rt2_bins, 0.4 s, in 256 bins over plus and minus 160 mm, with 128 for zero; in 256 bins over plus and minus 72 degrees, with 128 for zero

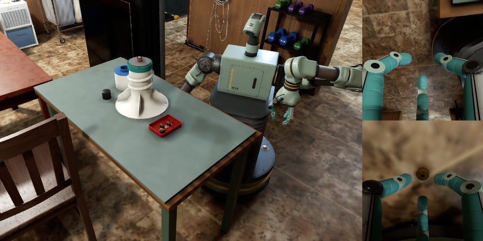R 248 -331 67, 0 0 -100, -100 -4 0, 42, tips 0 -29 147, 25 15 147, -25 14 147. L 379 201 821, 0 0 -100, -3 -100 0, 42, tips 0 29 147, 25 -14 147, -25 -15 146. Base. Camera 1468 95 1550, -76 -24 -61, -32 95 3

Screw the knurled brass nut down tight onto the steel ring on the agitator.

0 128 129 113 128 128 128 180 128 128 128 128 128 128 128 128 128 128 128 128 128 128 128 180 128 128 128 128 128 128 128 128 128 128 128 128
